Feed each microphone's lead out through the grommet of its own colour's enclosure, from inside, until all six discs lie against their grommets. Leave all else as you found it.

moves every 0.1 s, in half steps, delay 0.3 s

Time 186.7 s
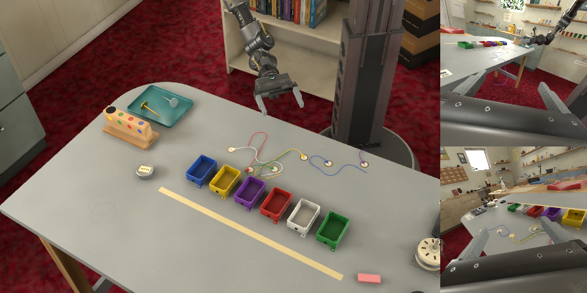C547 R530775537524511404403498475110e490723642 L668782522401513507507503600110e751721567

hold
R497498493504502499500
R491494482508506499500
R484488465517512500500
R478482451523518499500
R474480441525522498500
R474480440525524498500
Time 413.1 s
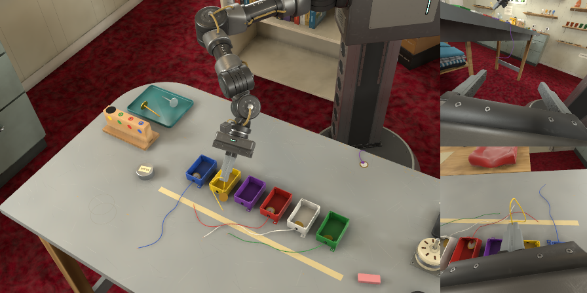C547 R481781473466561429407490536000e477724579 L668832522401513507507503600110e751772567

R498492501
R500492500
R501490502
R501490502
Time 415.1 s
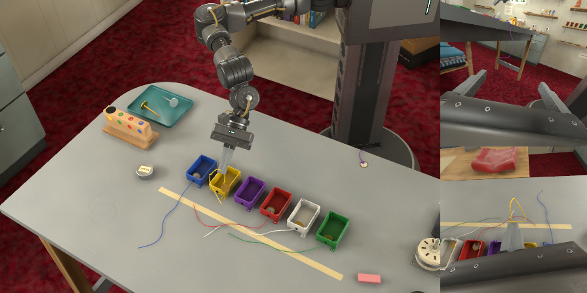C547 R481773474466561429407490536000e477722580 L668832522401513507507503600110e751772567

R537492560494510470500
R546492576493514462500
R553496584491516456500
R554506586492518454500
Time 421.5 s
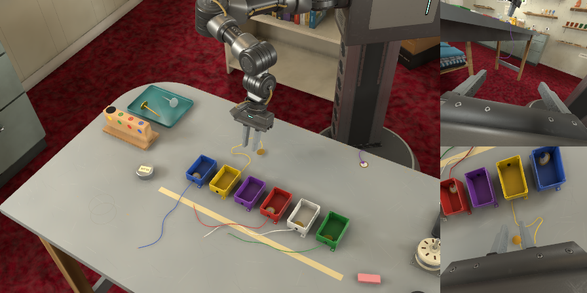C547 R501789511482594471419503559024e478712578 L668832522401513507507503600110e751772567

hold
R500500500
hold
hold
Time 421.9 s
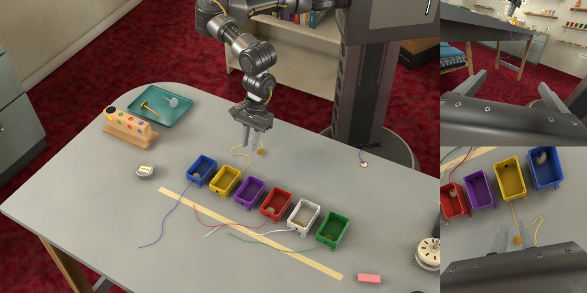C547 R501789511482594471421503561024e478712578 L668832522401513507507503600110e751772567

R493508488509496494494
R484516476520494490500
R475526465531492485500
R472532457536490481500
R475532460532490483500
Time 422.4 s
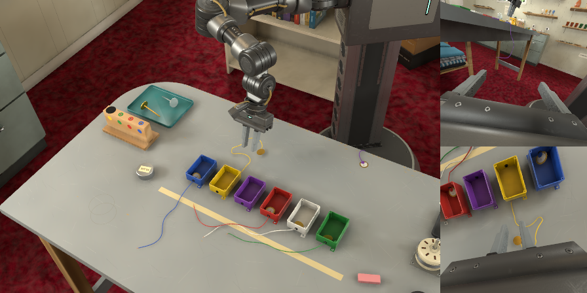C547 R500789510483595473420503560022e479712577 L668832522401513507507503600110e751772567

R481530469524492486500
R487532484
R493536492504500499500
R496534500
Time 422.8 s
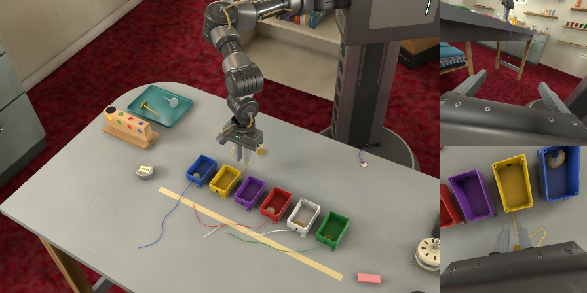C547 R495796502496600495416500555018e486712563 L668832522401513507507503600110e751772567

R497528497
R499518498
R502510499
hold
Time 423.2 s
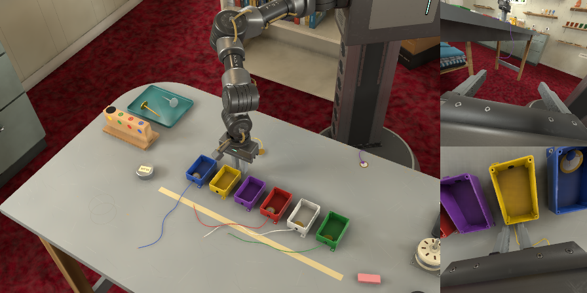C547 R493803500500600501416499554018e491715557 L668832522401513507507503600110e751772567

R500502500499500498482
hold
R500502500500500500500
hold
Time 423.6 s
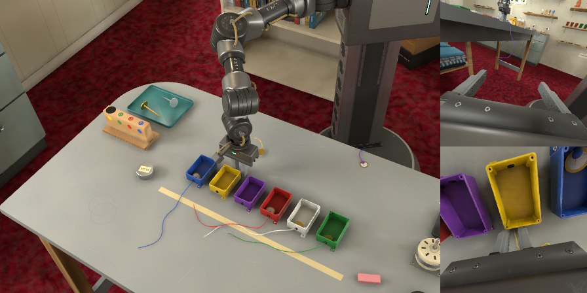C547 R493805500499600500416499554018e491716557 L668832522401513507507503600110e751772567

hold
hold
hold
hold
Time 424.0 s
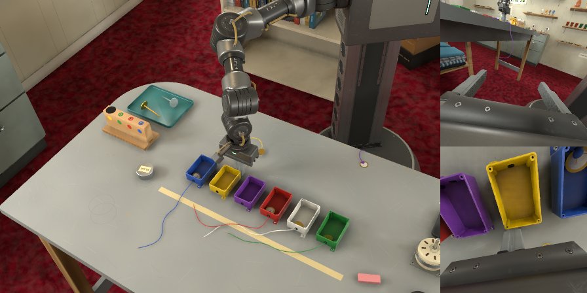C547 R493805500500600500416500554000e491716557 L668832522401513507507503600110e751772567

hold
hold
R500502500500500500518
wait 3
R500500500
R502498506
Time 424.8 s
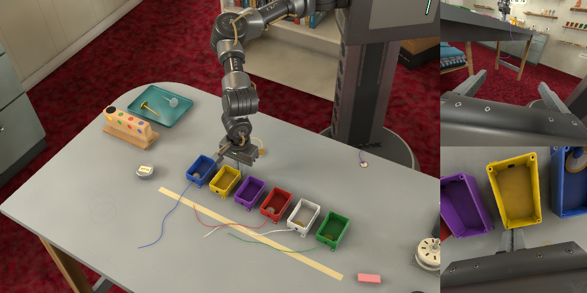C547 R493805500500600500416500554009e491716557 L668832522401513507507503600110e751772567

R506494510e495488509
R512492519
R515494526
R514500524
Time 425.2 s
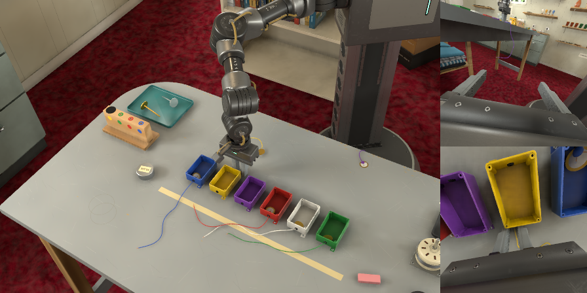C547 R494805500500600500416500554018e490716557 L668832522401513507507503600110e751772567

R509504516
R506504509
hold
hold
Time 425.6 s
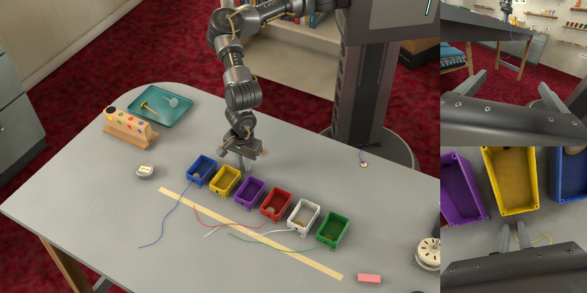C547 R496804505500600500416500554018e488714561 L668832522401513507507503600110e752772567

hold
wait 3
R500502500500504500500
R498504501500506500500
R498504501500506500500
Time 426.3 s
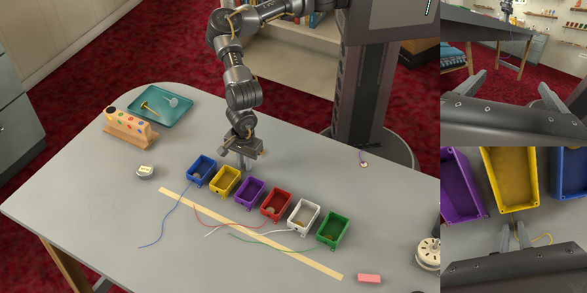C547 R497805505500600500416500554018e487715562 L668832522401513507507503600110e752772567

R500502500500502500482
hold
hold
hold
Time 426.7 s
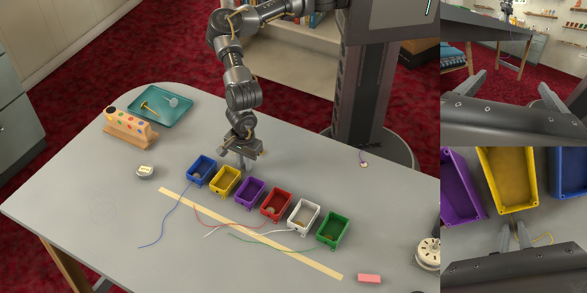C547 R497805505500600500417500556018e487715562 L668832522401513507507503600110e752772567

R501500502
R503484507
R508466514498500501500
R508452514488500507500
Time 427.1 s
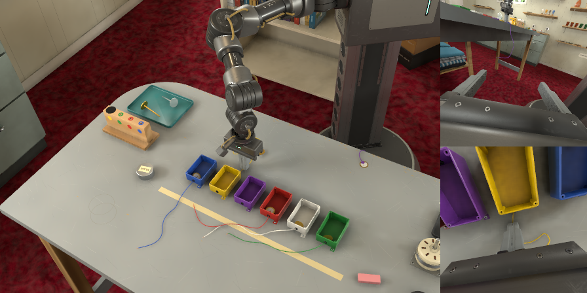C547 R497805505500600500417500556000e487715561 L668832522401513507507503600110e752772567

R505450513476500516500
R499454507464498523500
R494462500458498525500
R495472498463498521500
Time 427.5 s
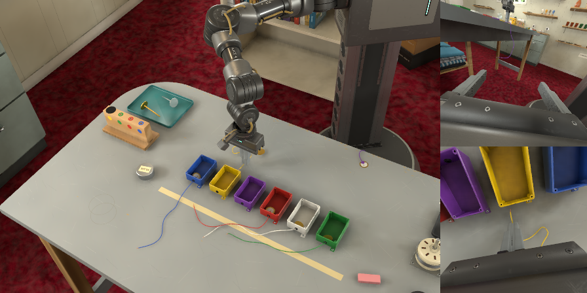C547 R498800507498600497417500556000e485713565 L668832522401513507507503600110e752772567

R497480497474498515500
R499488498486500508500
R500496500495500504500
hold
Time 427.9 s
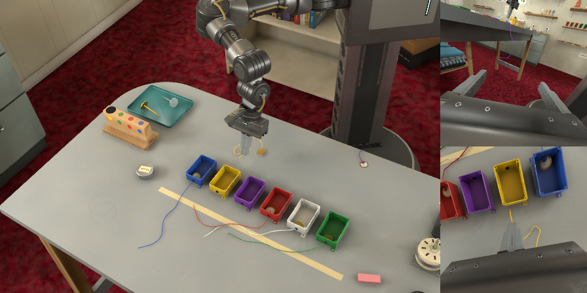C547 R497791508482594471417501555000e479714577 L668832522401513507507503600110e752772567

hold
hold
R500500500
hold
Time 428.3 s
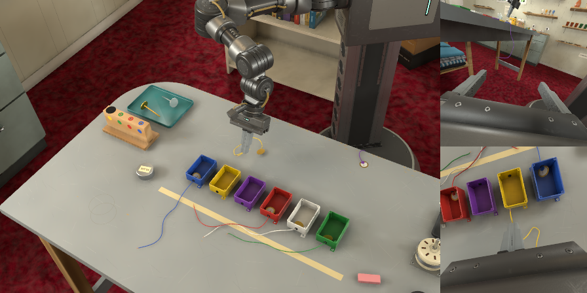C547 R497790508478591465416501555000e478714579 L668832522401513507507503600110e752772567

hold
hold
R487502490506496498500
R471504477514492497500
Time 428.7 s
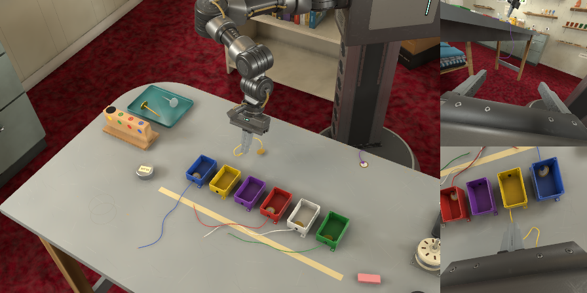C547 R497790508478591466416501555000e478714579 L668832522401513507507503600110e752772567

R456510461521488494500
R451516453524488490500
R454524450523490488500
R461530451521496487500e546490426
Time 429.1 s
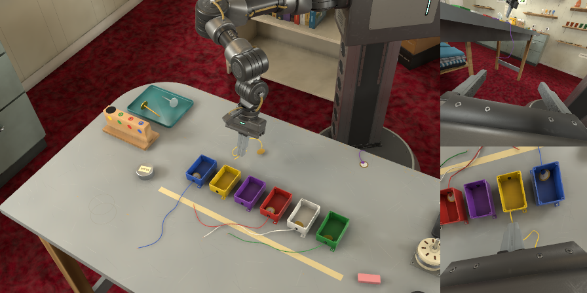C547 R493791505481594471414499552000e478714578 L668832522401513507507503600110e752772567

R474534463516498491500e541500436
R486536476512500493500
R492536490509500494500
R493530492505500496500
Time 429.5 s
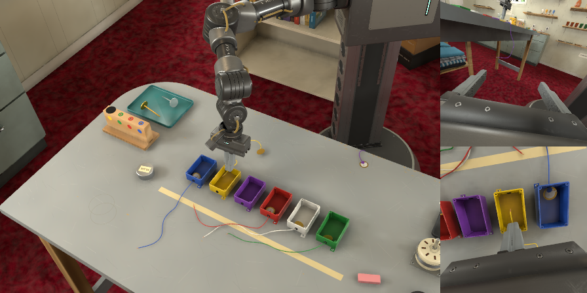C547 R484796495491599486412499547000e485712565 L668832522401513507507503600110e752772567

R493516492502500499500
R494506491
R497500493
hold
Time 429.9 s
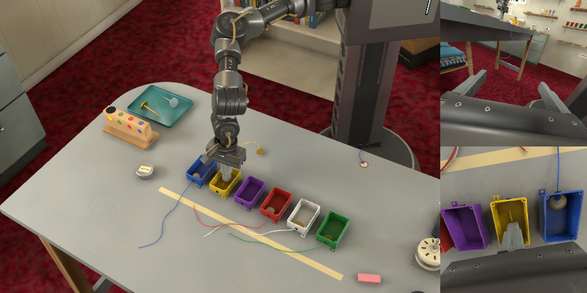C547 R482803492495599491411500546000e491715557 L668832522401513507507503600110e751772567

hold
hold
hold
hold
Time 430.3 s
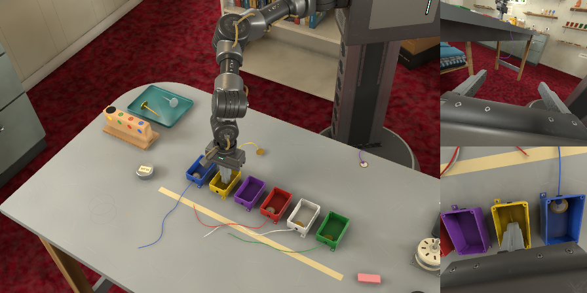C547 R482803491494599491411499546000e493716555 L668832522401513507507503600110e751772567

hold
hold
hold
hold
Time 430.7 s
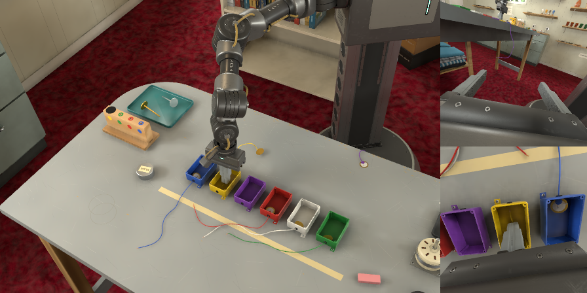C547 R482803491494599491411499546000e492716555 L668832522401513507507503600110e751772567

hold
hold
hold
hold
